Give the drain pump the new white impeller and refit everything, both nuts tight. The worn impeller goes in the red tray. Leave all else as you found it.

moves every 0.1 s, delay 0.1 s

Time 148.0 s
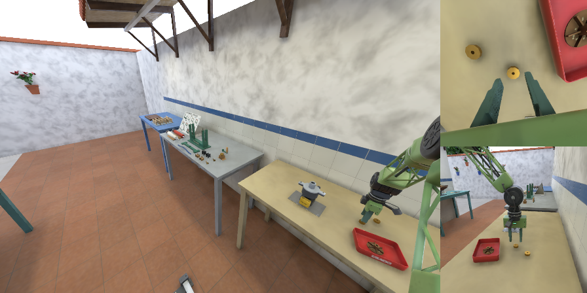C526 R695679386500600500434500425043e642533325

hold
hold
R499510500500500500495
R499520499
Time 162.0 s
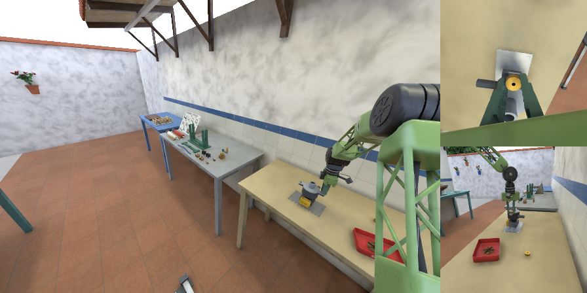C526 R648655411500600500448500415025e608519331

R500499500500541500500
R500499500500542500500
R500500500500542500500
R500500500500542500500
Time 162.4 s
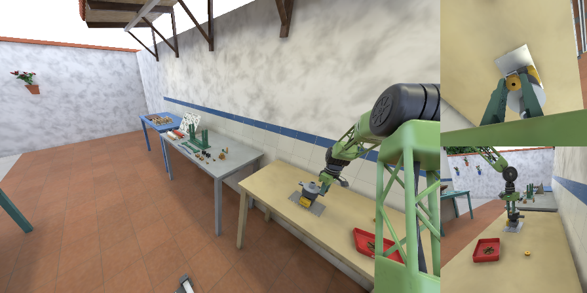C526 R648655411500600500408500460025e608519331

R500500500500542500500
R500500500500542500500
R500500500500542500500
R500499500500542500500
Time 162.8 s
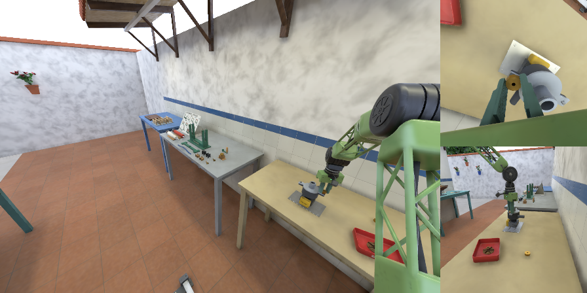C526 R648656411500600500402500521025e608519331

R500499500500541500500
R500500500500541500500
R500500500500542500500
R500500500500542500500
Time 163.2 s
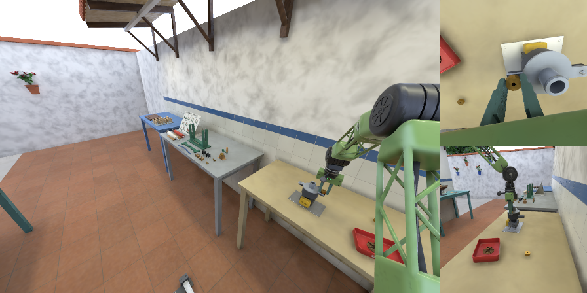C526 R648656412500600500432500573025e608519331

R500500500500542500500
R500500500500542500500
R500500500500542500500
R500500500500542500500
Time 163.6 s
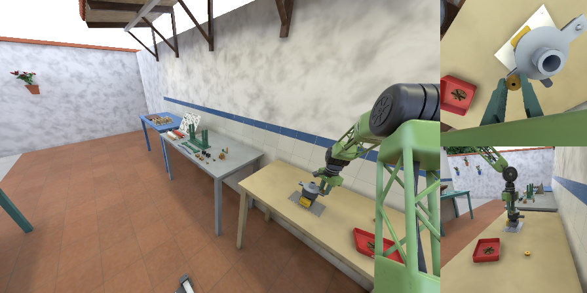C526 R648656412500600500487500599025e608519331

R500500500500542500500
R500500500500542500500
R500500500500541500500
R500500500500541500500
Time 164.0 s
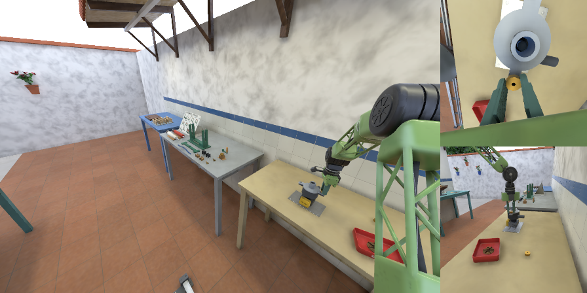C526 R648656412500600500547500588025e608519331

R500499500500542500500
R500499500500542500500
R500500500500542500500
R500500500500542500500
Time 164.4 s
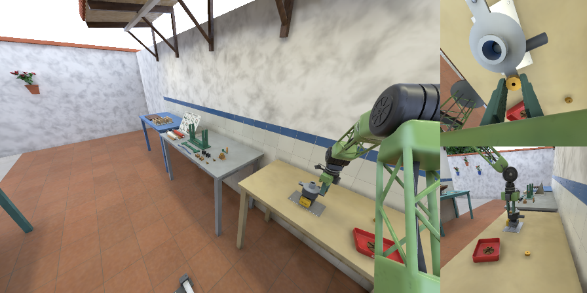C526 R648656412500600500589500545025e608519331

R500500500500542500500
R500500500500540500500
R500500500500530500500
R500500500500519500510
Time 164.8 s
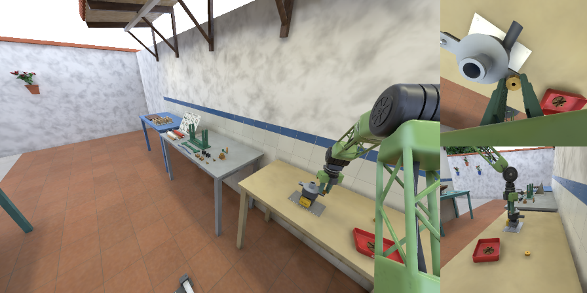C526 R648656412500600500599500488025e608519332

R500499500500509500509
hold
R500500500
R500501500500497500500
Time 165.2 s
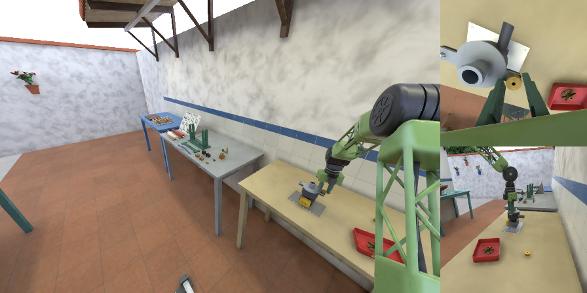C526 R648655412500600500597500476034e608519331

R500500500500483500500
R500500500500467500500
R500500500500459500500
R500500500500458500500
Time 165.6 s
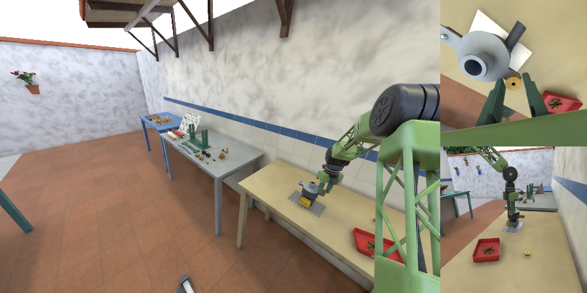C526 R648656412500600500600500508034e608519331

R500500500500459500500
R500500500500459500500
R500500500500458500500
R500500500500458500500
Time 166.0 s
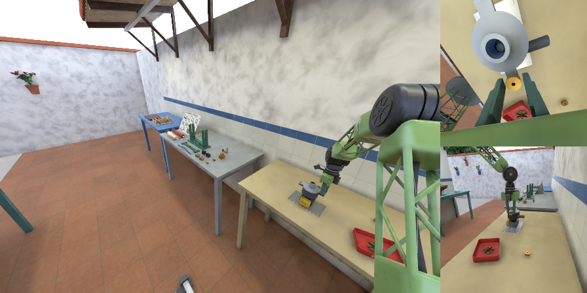C526 R648656412500600500577500564034e608519331

R500500500500458500500
R500500500500458500500
R500500500500458500500
R500500500500459500500
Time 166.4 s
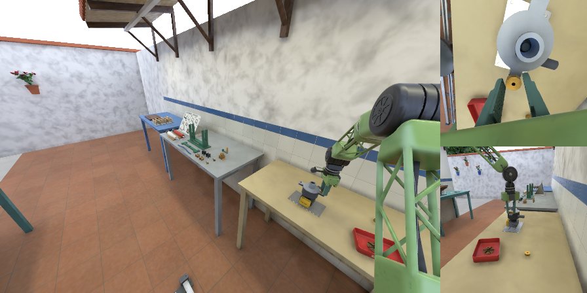C526 R648655412500600500525500597034e608519331

R500500500500459500500
R500500500500458500500
R500500500500458500500
R500500500500458500500
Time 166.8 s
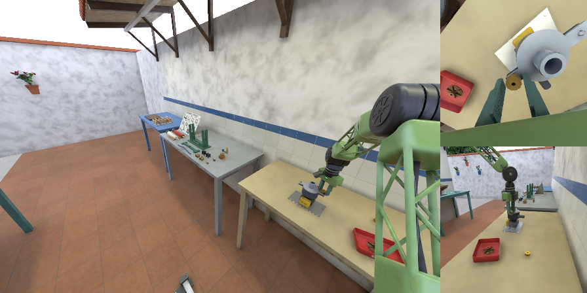C526 R648656412500600500465500593034e608519331

R500500500500458500500
R500500500500459500500
R500500500500459500500
R500500500500458500500
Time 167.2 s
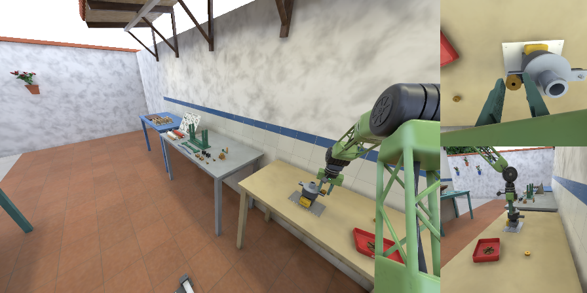C526 R648656412500600500417500556034e608519331

R500500500500458500500
R500500500500458500500
R500500500500458500500
R500500500500458500500
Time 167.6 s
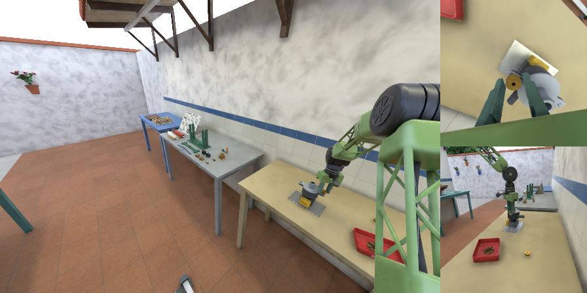C526 R648655412500600500400500497034e609519331

R500500500500459500500
R500500500500459500500
R500500500500458500500
R500500500500458499500
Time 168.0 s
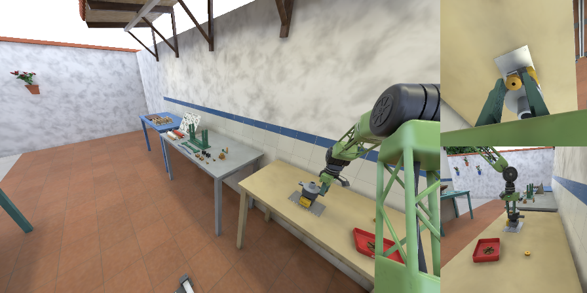C526 R648656412499600500420500440034e609519331

R500500500500458499500
R500500500500458500500
R500500500500459500500
R500500500500459500500
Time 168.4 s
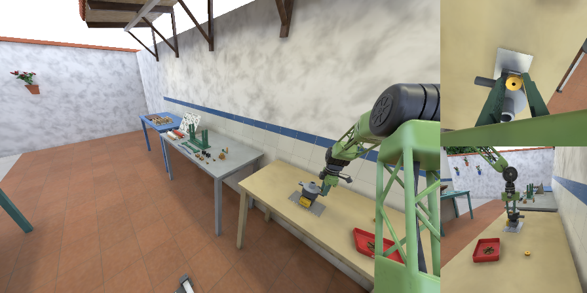C526 R648656412500600500469500405034e608519331

R500500500500458500500
R500500500500458500500
R500500500500460500500
R500500500500470500500
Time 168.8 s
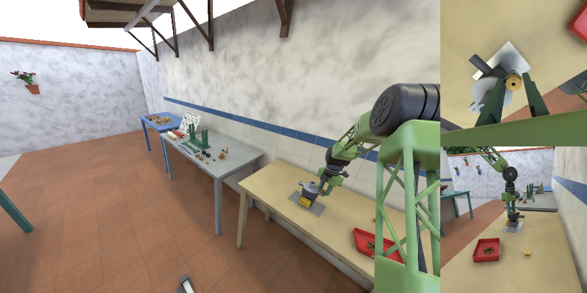C526 R648655412500600500530500405034e608519331

R500500500500481500500
R500500500500491500500
hold
hold
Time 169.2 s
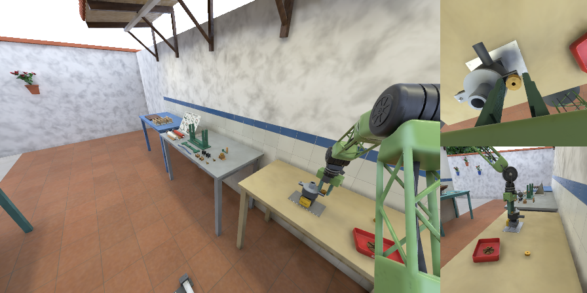C526 R648656412500600500552500415034e608519331

R500499500500501500488
hold
R500500500500500500500
hold
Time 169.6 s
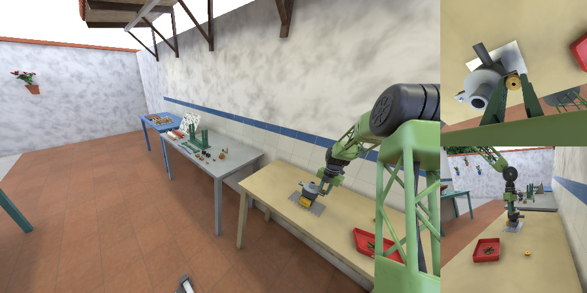C526 R648655412500600500552500414026e608519331

hold
R500500500500500500496
hold
hold
R500500500500517500500
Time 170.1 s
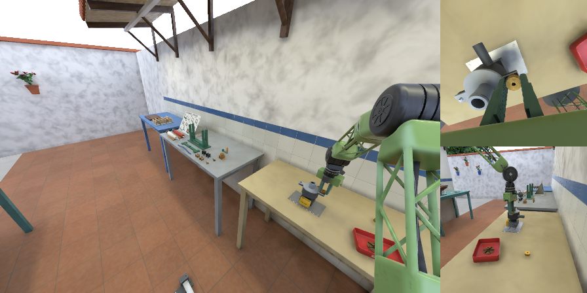C526 R648655412500600500552500415025e608519331

R500500500500534500500
R500500500500541500500
R500500500500542500500
R500500500500542500500
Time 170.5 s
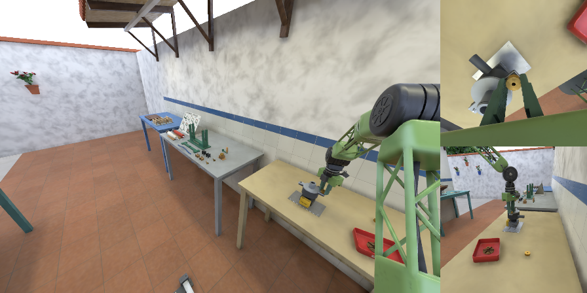C526 R648655412500600500515500401025e608519331

R500500500500542500500
R500500500500542500500
R500500500500542500500
R500500500500542500500
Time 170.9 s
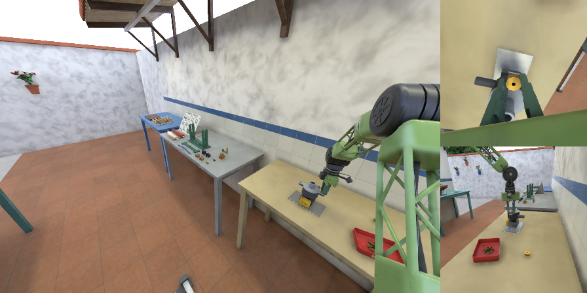C526 R648655411500600500455500411025e608519331

R500500501500542500500
R500500501500541500500
R500500501500541500500
R500500501500542500500
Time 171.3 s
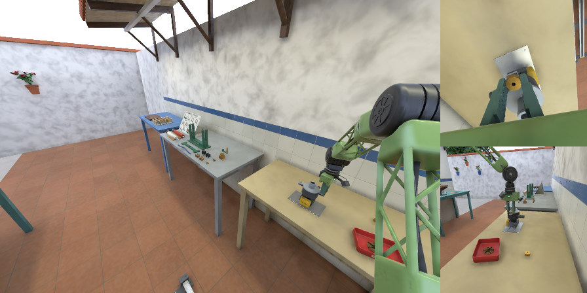C526 R648656412500600500412500453025e608519331

R500500501500542500500
R500500501500542500500
R500500501500542500500
R500500501500542500500
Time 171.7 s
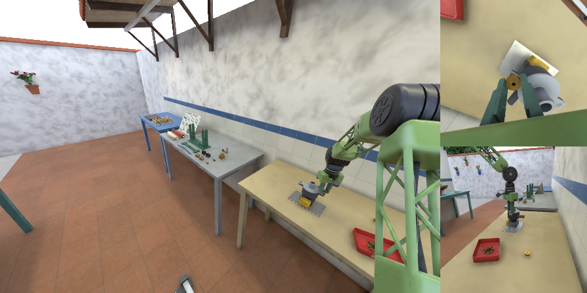C526 R648656411500600500401500513025e608519331

R500500501500542500500
R500500501500541500500
R500500501500541500500
R500500501500542500500
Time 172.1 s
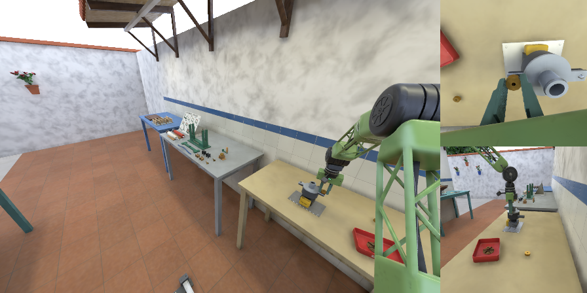C526 R648656411500600500427500568025e608519331

R500500501500542500500
R500500501500542500500
R500500500500542500500
R500500500500542500500
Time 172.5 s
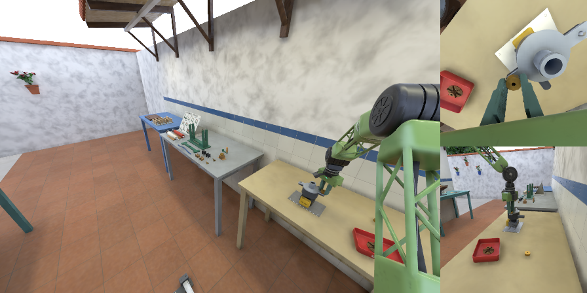C526 R648656412500600500479500598025e608519332

R500500500500542500500
R500500500500542500500
R500500500500541500500
R500500500500541500500
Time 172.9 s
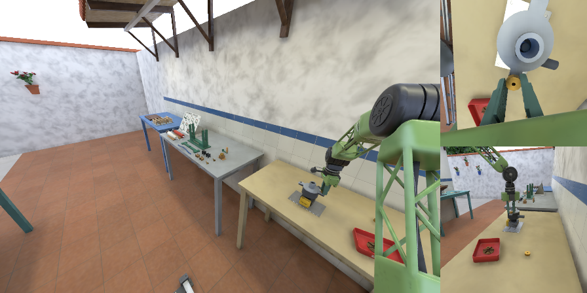C526 R648656412500600500540500592025e608519331

R500500500500542500500
R500500500500542500500
R500500500500542500500
R500500500500542500500
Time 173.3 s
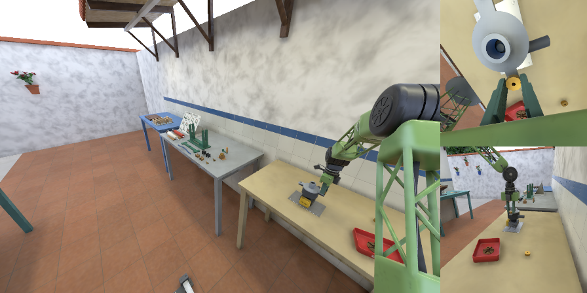C526 R648656412500600500586500552025e608519331

R500500500500542500500
R500500500500540500500
R500500500500530500500
R500500500500519500510
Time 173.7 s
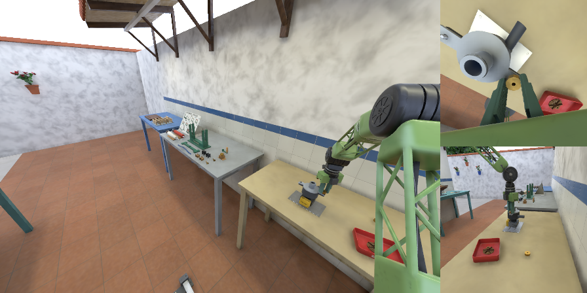C526 R648656412500600500600500494025e608519332

R500500500500509500509
hold
hold
R500500500500497500500
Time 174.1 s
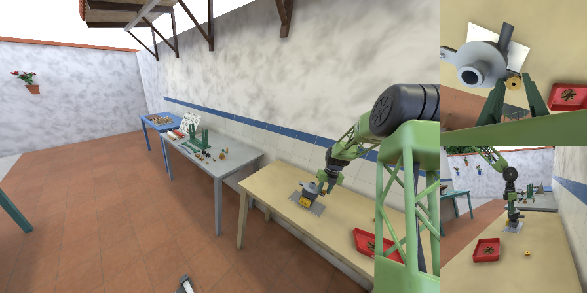C526 R648656412500600500597500476034e608519332

R500500500500483500500
R500500500500467500500
R500500500500459500500
R500500500500458500500
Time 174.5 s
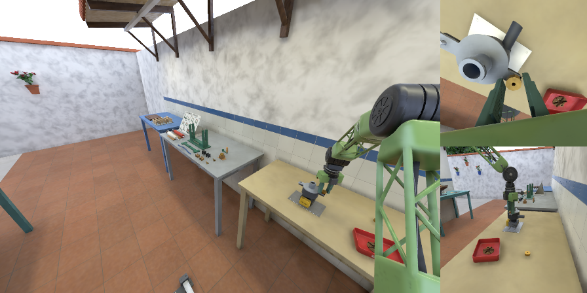C526 R648656412500600500600500500034e608519332

R500500500500459500500
R500500500500459500500
R500500500500458500500
R500500500500458500500
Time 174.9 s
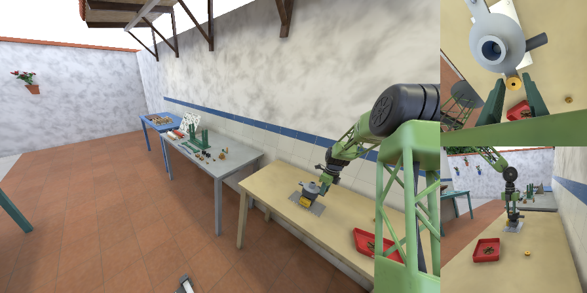C526 R648656412500600500582500558034e608519332

R500500500500458500500
R500500500500458500500
R500500500500458500500
R500500500500459500500
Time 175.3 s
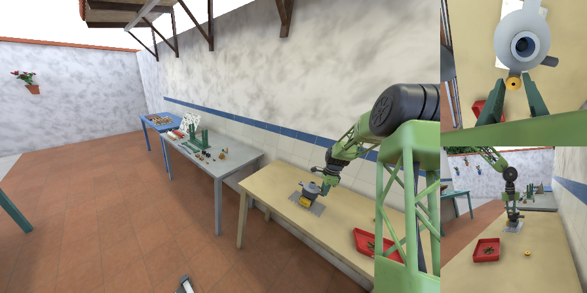C526 R648656412500600500532500595034e608519332

R500500500500459500500
R500500500500458500500
R500500500500458500500
R500500500500458500500
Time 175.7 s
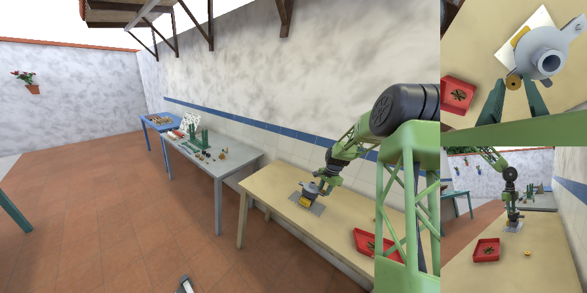C526 R648656412500600500472500596034e608519331

R500500500500458500500
R500500500500459500500
R500500500500459500500
R500500500500458500500
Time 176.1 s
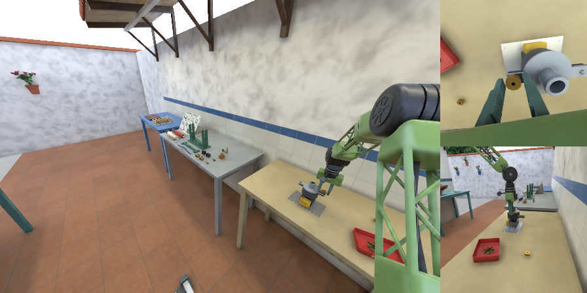C526 R648656412500600500422500562034e608519331

R500500500500458500500
R500500500500458500500
R500500500500458500500
R500500500500458500500
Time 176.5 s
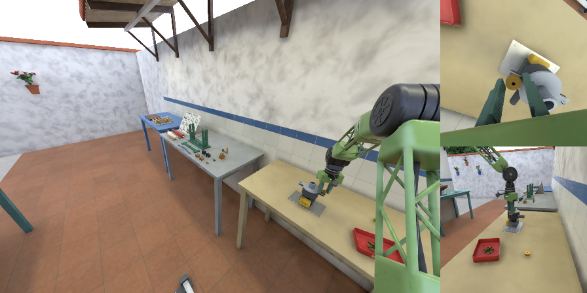C526 R648656412500600500400500505034e609519331

R500500500500459500500
R500500500500459500500
R500500500500458500500
R500500500500458500500
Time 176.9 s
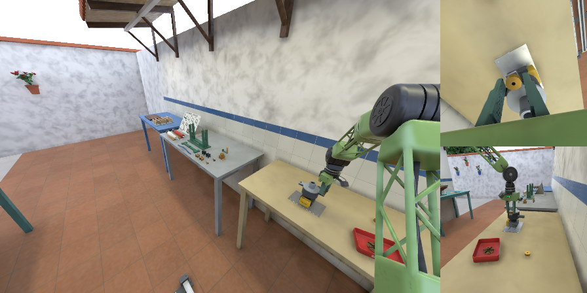C526 R648656412500600500415500447034e609519331

R500500500500458500500
R500500500500458500500
R500500500500459500500
R500500500500459500500
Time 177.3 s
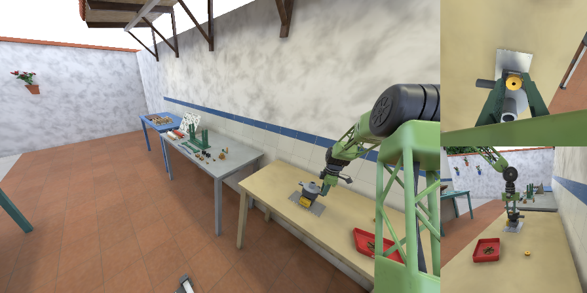C526 R648656412500600500462500407034e609519332

R500500500501458500500
R500500500501458500500
R500500500500460500500
R500501500500470500500
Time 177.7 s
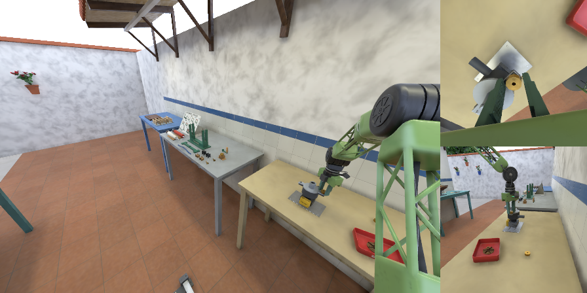C526 R648656412500600500523500403034e609519331

R500501500500481500500
R500500500500491500500
hold
hold
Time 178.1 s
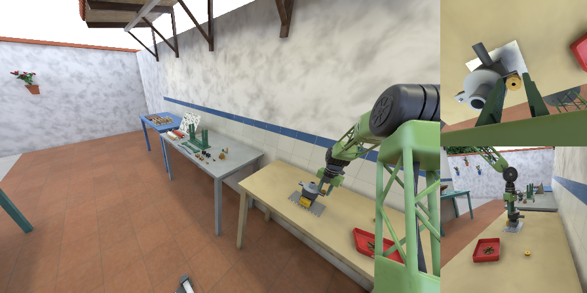C526 R648656412500600500552500415034e609519332

R500499500500501500488
hold
hold
hold
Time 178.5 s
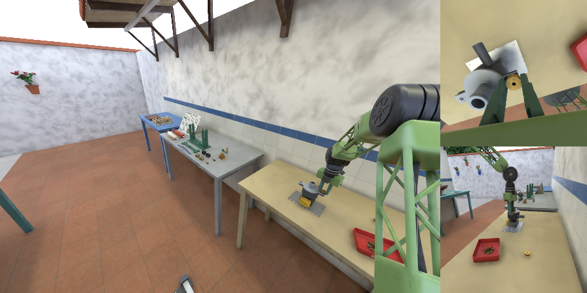C526 R648656412500600500552500414026e609519332

R500500500
hold
R500500500500500500496
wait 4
R500500500500517500500
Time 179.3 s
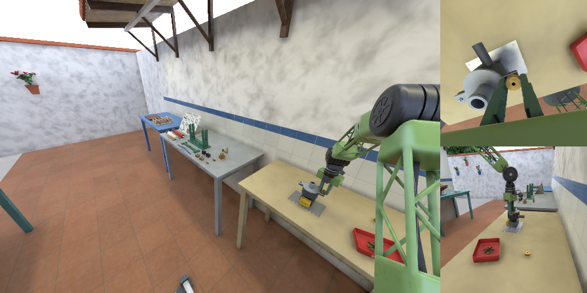C526 R648656412500600500552500414025e609519332

R500500500500534500500
R500500500500541500500
R500500500500541500500
R500500500500542500500
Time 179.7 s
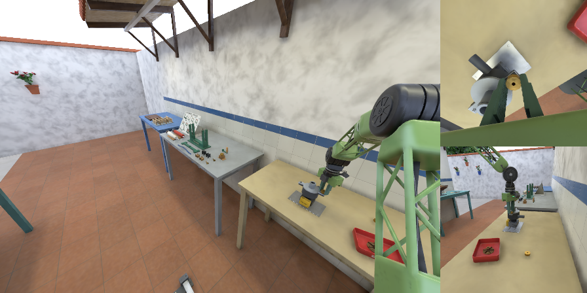C526 R648656412500600500515500401025e609519331

R500500500500542500500
R500500500500542500500
R500500500500542500500
R500500500500542500500
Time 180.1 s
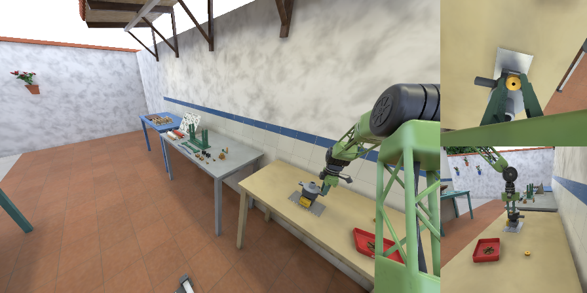C526 R648656412500600500455500411025e609519331

R500500500500542500500
R500500500500541500500
R500500500499541500500
R500500500499542500500
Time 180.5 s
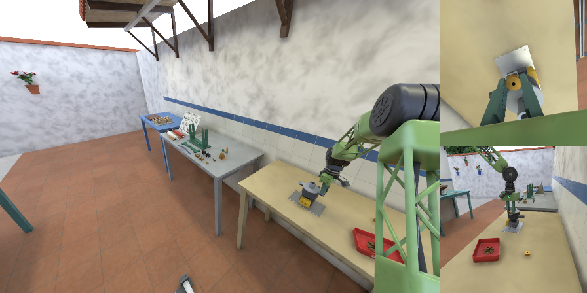C526 R648656412500600501412500453025e609519331

R500500500500542500500
R500500500500542500500
R500500500500542500500
R500500500500542500500
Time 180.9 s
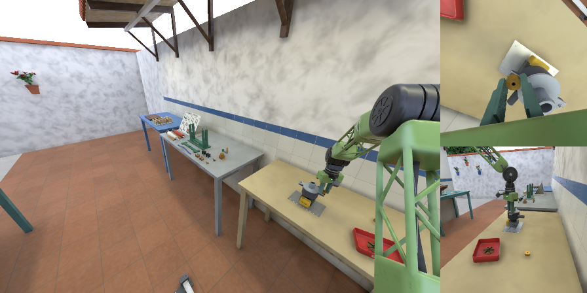C526 R648656412500600500401500513025e609519332

R500500500500542500500
R500500500500542500500
R500500500500542500500
R500500500500541500500
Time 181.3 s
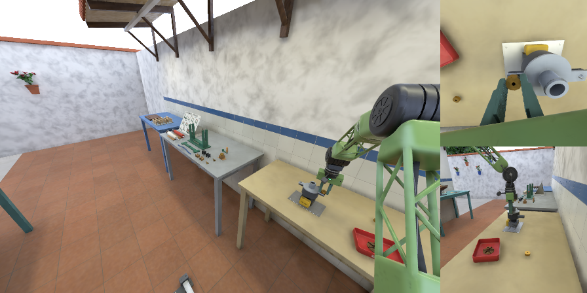C526 R648656412500600500427500568025e609519332

R500500500500541500500
R500500500500542500500
R500500500500542500500
R500500500500542500500
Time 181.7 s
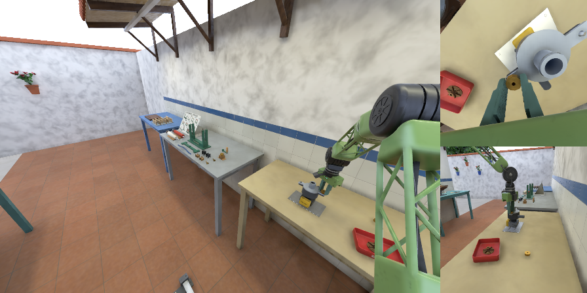C526 R648656412500600500479500598025e609519331

R500500500500542500500
R500500500500542500500
R500500500500542500500
R500500500500542500500
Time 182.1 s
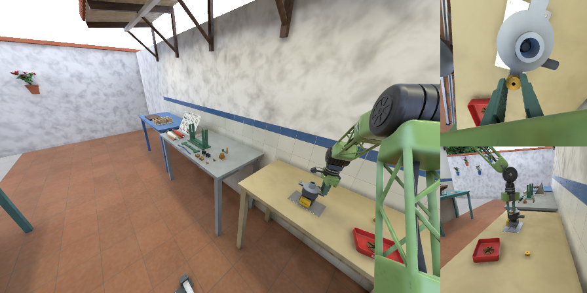C526 R648656412500600500540500592025e609519332

R500500500500541500500
R500500500500541500500
R500500500500542500500
R500500500500542500500
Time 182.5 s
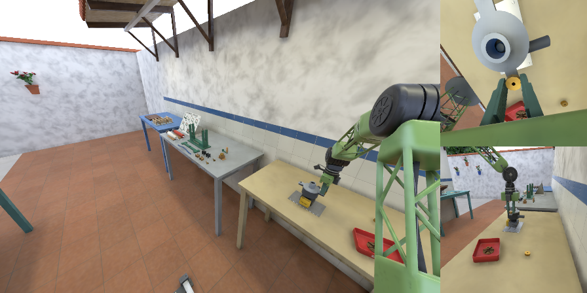C526 R648656412500600500585500552025e608519331

R500500500500542500500
R500500500500540500500
R500500500500530500500
R500500500500519500510
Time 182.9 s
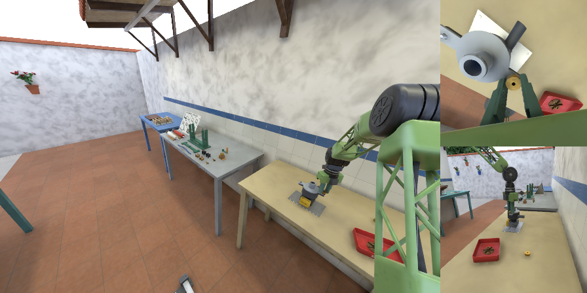C526 R648656412500600500600500494025e608519332

R500500500500509500509
hold
hold
R500500500500497500500
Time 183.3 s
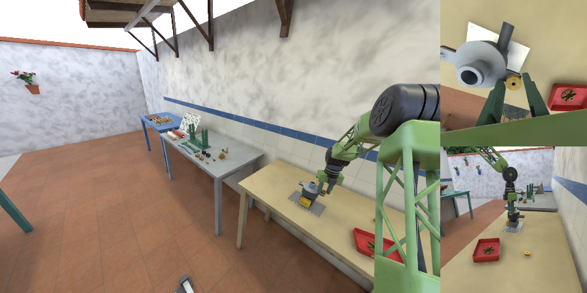C526 R648656412500600500597500476034e608519332

R500500500500483500500
R500500500500468500500
R500500500500460500500
R500500500500458500500
